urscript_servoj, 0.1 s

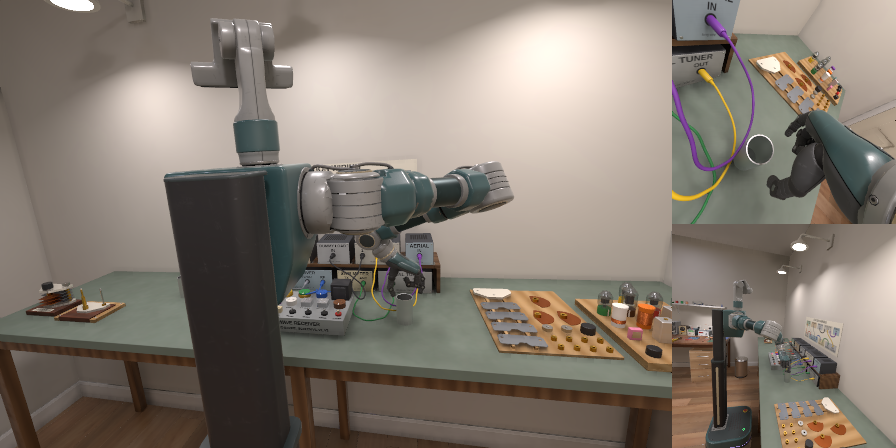R joints 90 53 -117 122 54 -99 150, 433 -259 113, 1 -1 -100, 25 -97 1, 46, tips 14 5 121, 15 89 122, 6 43 74, -10 40 66, -21 39 60. Torso joints 769. Base. Camera -482 -244 529, 96 20 -21, 19 -98 -6
servoj([1.5625, 0.9329, -2.0483, 2.1257, 0.9423, -1.7329, 2.6137])
rq_move(134)
set_thumb([0.014, 0.005, 0.121])
set_index([0.015, 0.089, 0.122])
set_middle([0.006, 0.043, 0.074])
set_ring([-0.010, 0.040, 0.066])
set_little([-0.021, 0.039, 0.060])
set_torso([0.769])
set_base([0.000, 0.000, 0.0000])

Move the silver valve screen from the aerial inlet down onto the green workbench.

servoj([1.5727, 0.9610, -2.0628, 2.1732, 0.9368, -1.7451, 2.6296])
rq_move(133)
set_torso([0.770])
set_base([0.000, 0.000, -0.0001])
